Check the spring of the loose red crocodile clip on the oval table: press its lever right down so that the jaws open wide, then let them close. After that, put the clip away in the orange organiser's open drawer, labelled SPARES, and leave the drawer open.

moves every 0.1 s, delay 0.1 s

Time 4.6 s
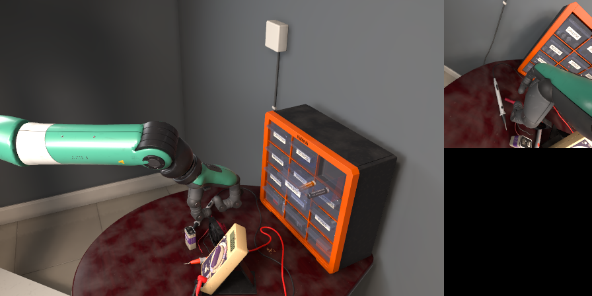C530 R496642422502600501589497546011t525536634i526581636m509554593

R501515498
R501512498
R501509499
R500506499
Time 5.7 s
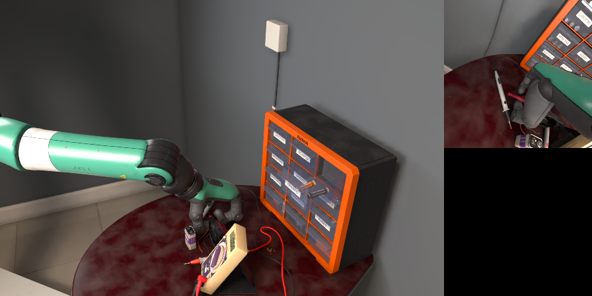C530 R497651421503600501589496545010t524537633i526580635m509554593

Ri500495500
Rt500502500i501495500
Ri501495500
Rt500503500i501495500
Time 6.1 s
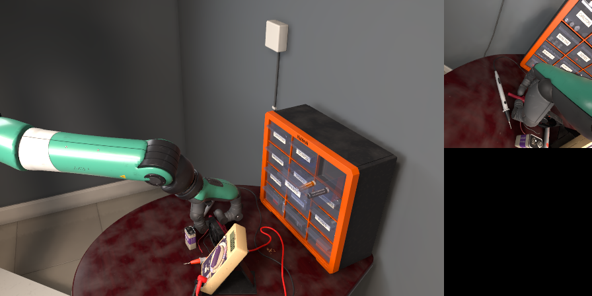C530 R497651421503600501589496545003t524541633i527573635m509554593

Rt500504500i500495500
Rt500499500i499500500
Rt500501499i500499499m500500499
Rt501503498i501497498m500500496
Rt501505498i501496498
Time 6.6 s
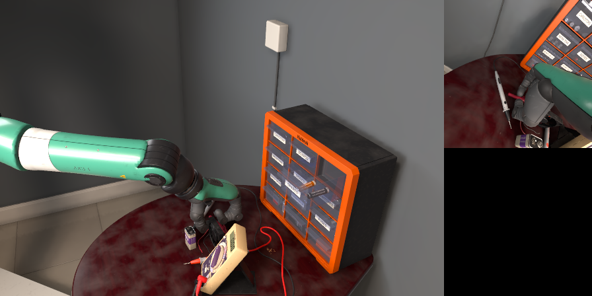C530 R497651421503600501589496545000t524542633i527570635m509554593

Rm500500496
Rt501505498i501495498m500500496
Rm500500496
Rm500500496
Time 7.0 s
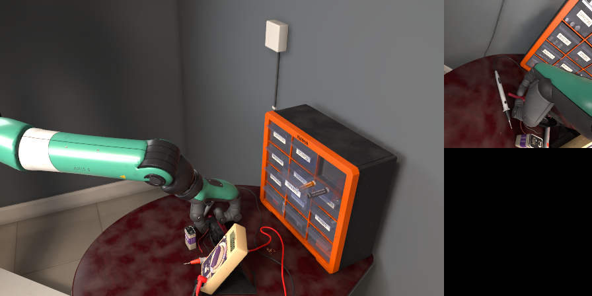C530 R497651421503600501589496545000t524543632i528570635m509554588

R500500500m500500496
R502497503
R504495506500499500500m500500496
R508494510500496500500
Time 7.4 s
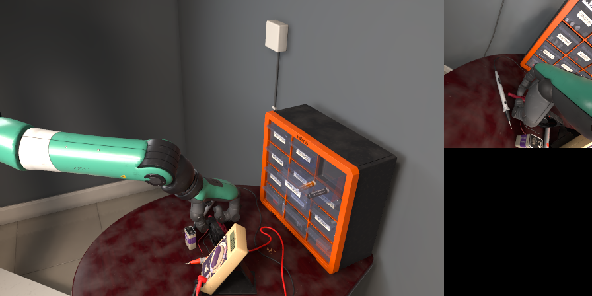C530 R497651421503600502589496545000t524543632i528570635m509554583

R510496514500494500500
R511499515500493500500m500501498
R509502513500494500500
R506504509
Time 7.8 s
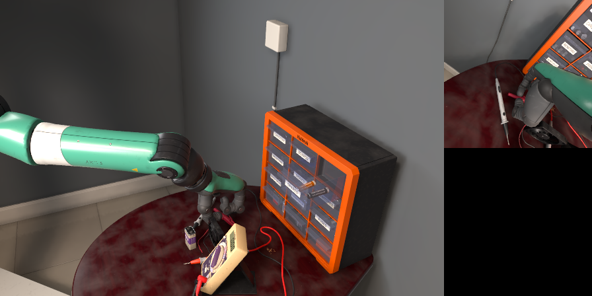C530 R501649426503600501586497551000t524543632i528570635m509554580

R503504506
hold
hold
R500500500
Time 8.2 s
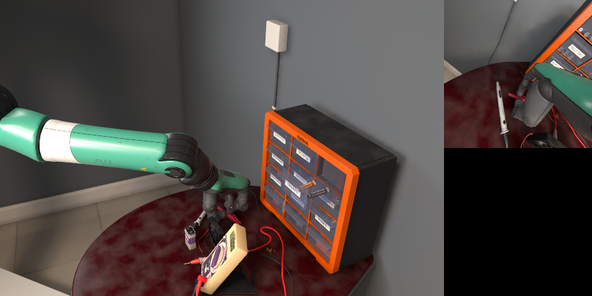C530 R503651430503600502584497554000t524543632i528570635m509555579

hold
Rt500503499i500496498
Rt500501500i500499500
Rt500499500i500501500
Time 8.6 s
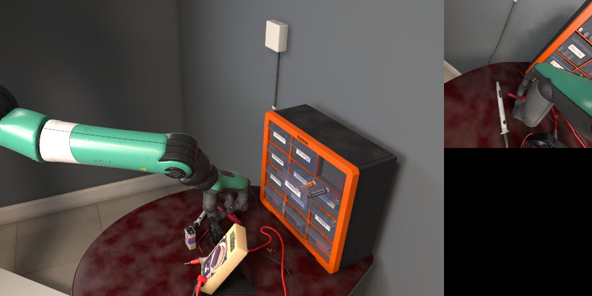C530 R503651430503600502584496554000t524543632i528569635m509555579

Rt500499500i500502500
Rt500498500i500502500
Rt500498500i500503500
Rt500494501i499508500m500500502
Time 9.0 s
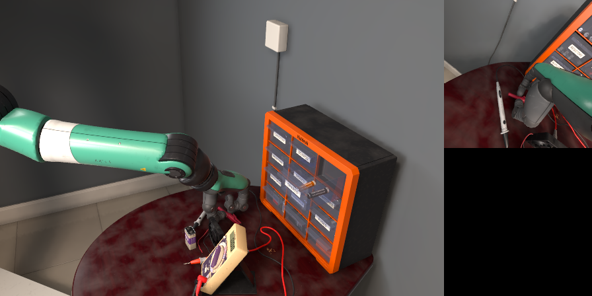C530 R503651430503600502584496554002t524541633i528571635m509555579

Rt500491501i498513500m500499507
Ri498510500m500500507
Rt500493501i499505500m500500507
Rt500496500m500500507
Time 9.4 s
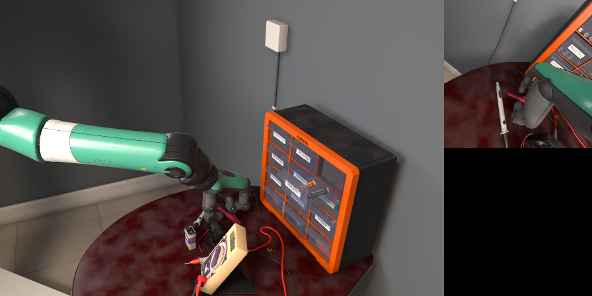C530 R503651430503600502584497554015t524533633i526583635m509555585

R500500500t500497500m500499506
R501499499500499500500
R504498498500497500500m500500502
R507497497500494500500t500501500
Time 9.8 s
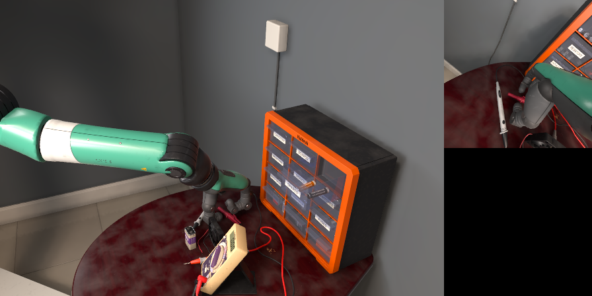C530 R503651429503600502583497555018t524530633i526583635m509554592

R508497496500494500500t500503500
R507498496500495500500
R504499497500497500500
hold
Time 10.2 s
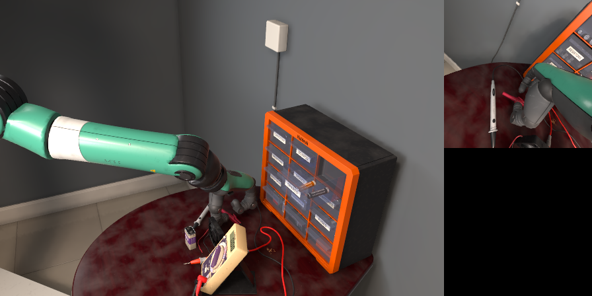C530 R507650428503600502578497562016t524533633i526583635m509554592

hold
R501503499t500502500i500498500
R501505499t500504500i500495500
R501503499
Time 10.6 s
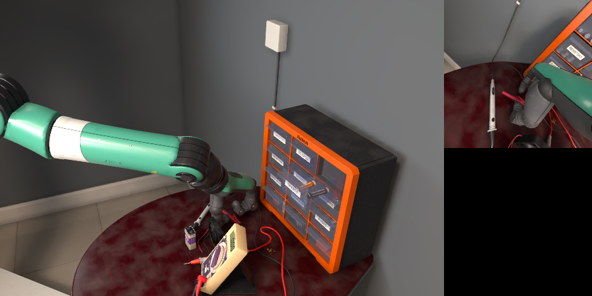C530 R507651428503600502578497562014t524534633i526583635m509554592

Rt500503500i501495500
Rt500502500i501495500
Rt500502500
Rt500502500i500496500
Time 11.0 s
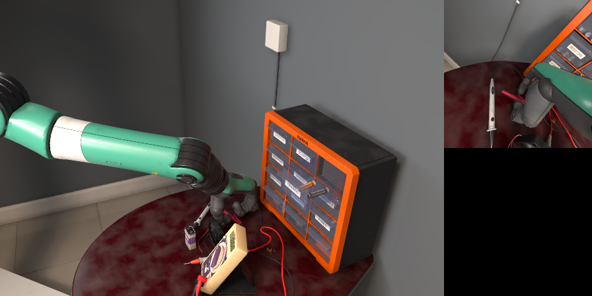C530 R507651427503600502578497562007t524537633i527576635m509554592

Rt500503500i500496500
Rt500503500i500496500
Rt500499500i500501500
Rt501506497i501495497m500500499
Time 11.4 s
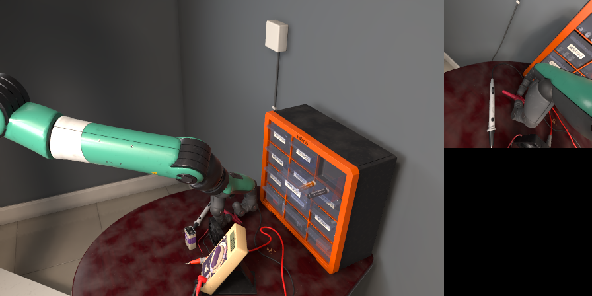C530 R507651427503600502578497562004t524539633i527573635m509554592

Rt501512494i502489494m500499496
R500501500t502517492i503484491
Rm500500496
Rt503517493i503485493m500500496
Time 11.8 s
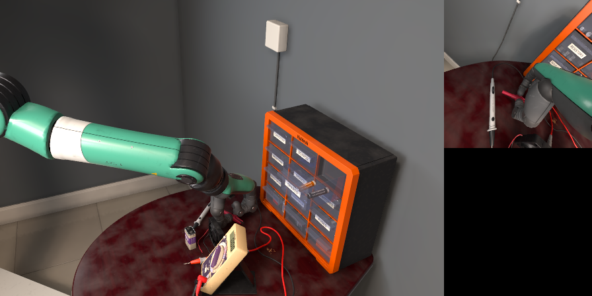C530 R507651427503600502578497562000t524542631i527570633m509554589

Rm500500496
Rm500500496
Rm500500496
hold
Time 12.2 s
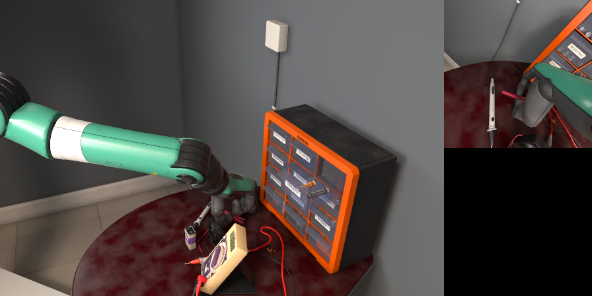C530 R507651427503600502578497562000t524543632i530569634m509554584

Ri500486492m500500496
hold
hold
Rt503516492m500502498
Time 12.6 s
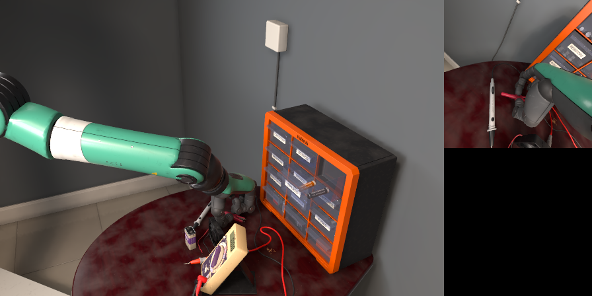C530 R507651427503600502578497562000t524543632i534568634m509554580

R500500500
R500499500
hold
R500499500t505516492
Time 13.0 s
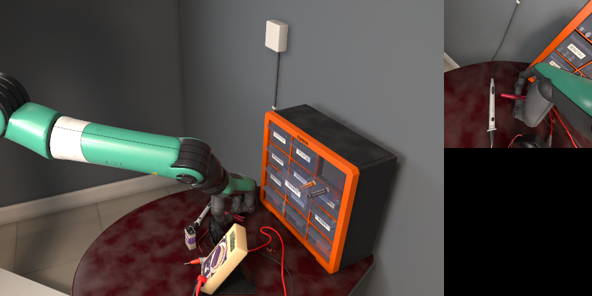C530 R507651427503600502578497562000t523543632i534568634m509556578

hold
hold
Rt504513494
Rt501504498i498495498
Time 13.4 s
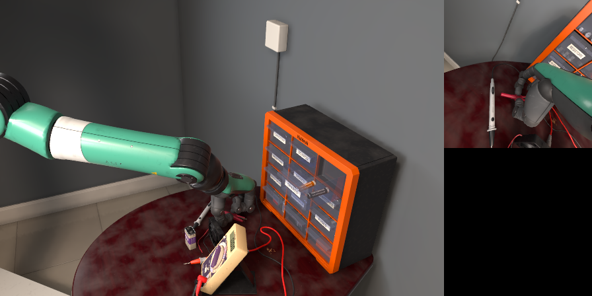C530 R507651427503600502578497562000t524543633i534568634m509556578

Rt500499500i500501500
Rt500499500
Rt501500499i501501499
Rt501499499i501501499
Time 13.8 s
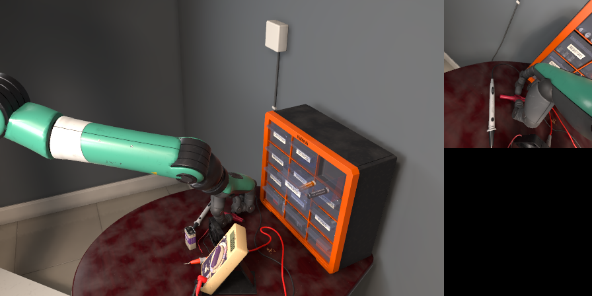C530 R507651427503600502578497562003t523540633i534571635m509556578

Rt501496500i499506500m500499504
Rt500491500i495513500m500498508
Rt500491501i493513501m500499510
Rt500496500i494507500m500499509
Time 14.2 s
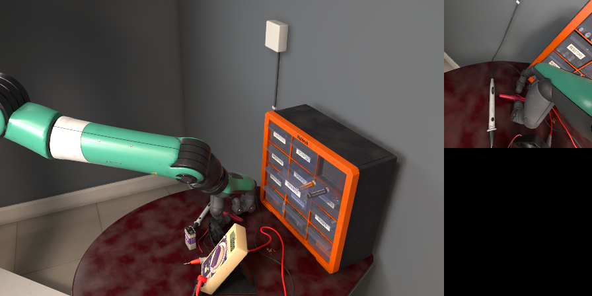C530 R507651427503600502578497562012t524534633i532580635m509554584

Rt500501500i497501500m500500507
Ri497499500
R500499500
R499494501
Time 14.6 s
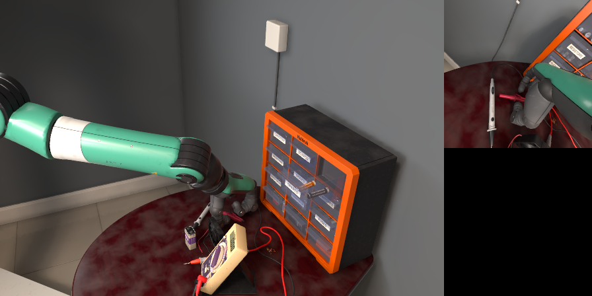C530 R507651427503600502578497562015t524533633i527584635m509554592

R498487501500499500500
R496478503500498500500
R495473504500496500500
R494475505499491501500
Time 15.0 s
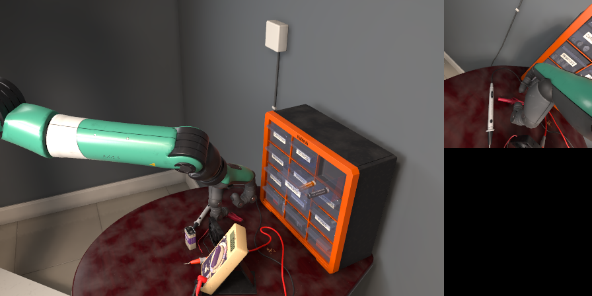C530 R506644428503600502577496564015t524533633i526584635m509554592

R495479504499486502500
R496480504499484502500
R496482504499485502500
R497486503499489502500
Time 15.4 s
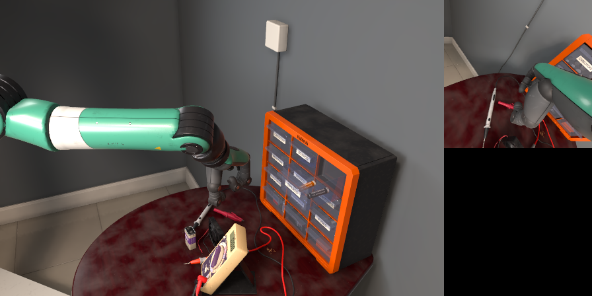C530 R503634430501600500562499578015t524533633i526584635m509554592

R498490502500494501500
R499494501500497501500
hold
hold
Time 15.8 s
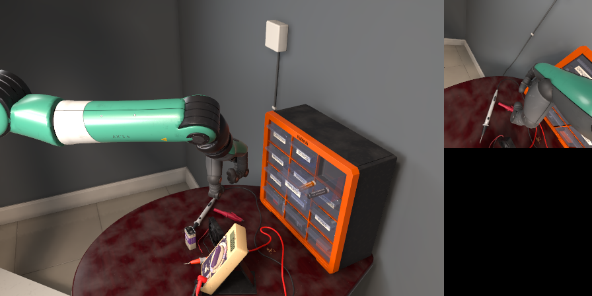C530 R502631431500600500556500583015t524533633i526584635m509554592

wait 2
Rt501497505i499505507
Rt501484516i497519517
Rt502467520i496535518
Rt499460514i497535511
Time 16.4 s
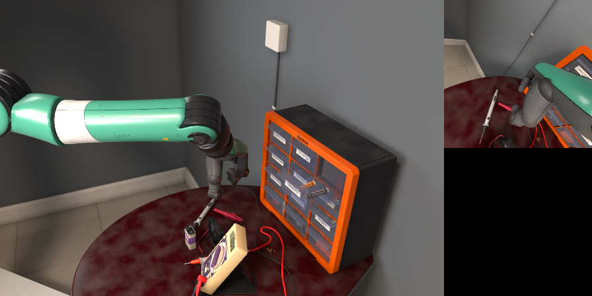C530 R502631431500600500556500583030t525525644i523596648m509554592

Rt498469504i499526501
Rt496483498
hold
hold
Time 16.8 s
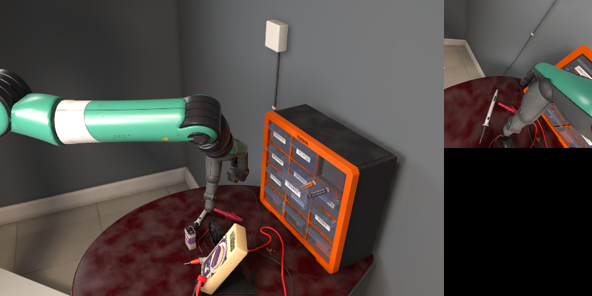C530 R502631431500600500556500583081t523489653i521626654m509554592

hold
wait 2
R500501500t500511502i500494501
R500503500t500517502i500489501
R499504500t500516501i500488500
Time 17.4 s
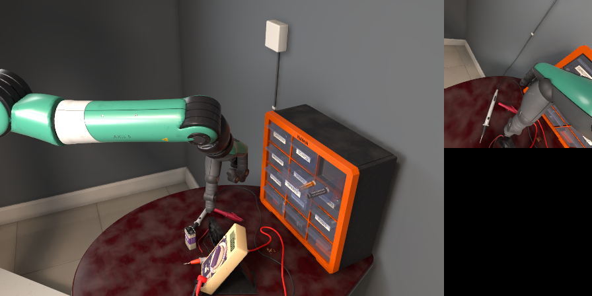C530 R502631431500600500556500583076t521491653i522621655m509554592

R499505500t500512500
R499506500t500510500i500494499
R499507500t500513500i500490500
R499508500t500512500i500488500
